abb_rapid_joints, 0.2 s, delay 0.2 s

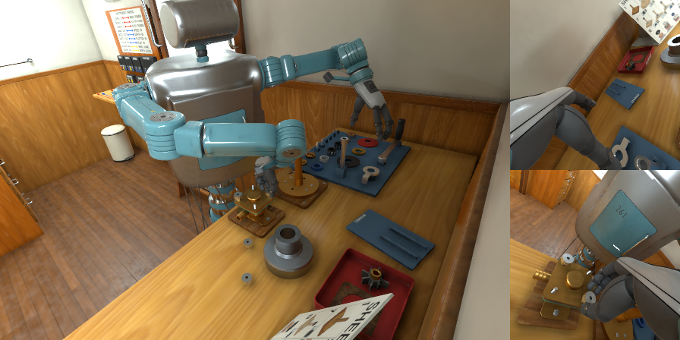R joints 97 -4 -95 61 -56 100 66, 413 32 943, 1 1 -100, -100 0 -1, 26, tips 16 25 125, 24 65 125, 6 66 125. L joints 121 86 -98 128 75 -73 45, 444 356 1052, 0 0 -100, -100 0 0, 96, tips 15 12 123, 24 -106 124, 6 -106 125. Torso joints 278. Base. Camera 959 -231 1397, -78 33 -54, 44 89 -9
T_ROB_R: MoveAbsJ [96.6,-3.8,-95.2,61.1,-55.8,100.1,65.9], vmax, fine, tool0;
T_ROB_R: g_MoveTo 25.8;
T_ROB_R: Set_thumb [15.5,25.1,124.6];
T_ROB_R: Set_index [24.4,65.3,124.8];
T_ROB_R: Set_middle [6.2,66.4,124.7];
T_ROB_L: MoveAbsJ [121.0,85.8,-98.0,128.2,75.0,-73.0,44.6], vmax, fine, tool0;
T_ROB_L: g_MoveTo 96.0;
T_ROB_L: Set_thumb [14.6,12.1,123.0];
T_ROB_L: Set_index [24.1,-105.9,124.2];
T_ROB_L: Set_middle [6.4,-106.3,125.1];
Set_torso [278.5];
Set_base [0.0,0.0,0.0];

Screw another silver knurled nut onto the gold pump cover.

T_ROB_R: MoveAbsJ [99.7,-15.5,-100.4,57.9,-69.6,115.9,22.9], vmax, fine, tool0;
T_ROB_R: g_MoveTo 31.6;
T_ROB_R: Set_thumb [15.9,22.7,124.1];
T_ROB_R: Set_index [24.4,69.3,125.8];
T_ROB_R: Set_middle [6.2,70.7,124.8];
T_ROB_L: Set_thumb [14.7,12.1,123.2];
T_ROB_L: Set_index [24.2,-105.4,124.3];
T_ROB_L: Set_middle [6.3,-106.5,125.1];
Set_base [0.2,0.1,0.0];
